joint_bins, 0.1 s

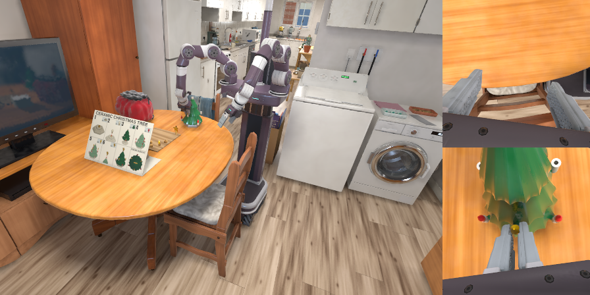R joints 44 51 28 98 -53 34 -7, 190 -454 132, -51 -13 -85, -26 97 1, 12. L joints -8 26 38 78 41 42 57, 486 32 285, 2 -44 -90, -99 14 -9, 94. Torso joints 829. Base. Camera 1571 571 822, -77 -40 -50, -49 87 6

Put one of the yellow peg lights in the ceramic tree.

128 129 128 127 127 128 129 0 128 128 128 128 128 128 128 255 128 128 128 128
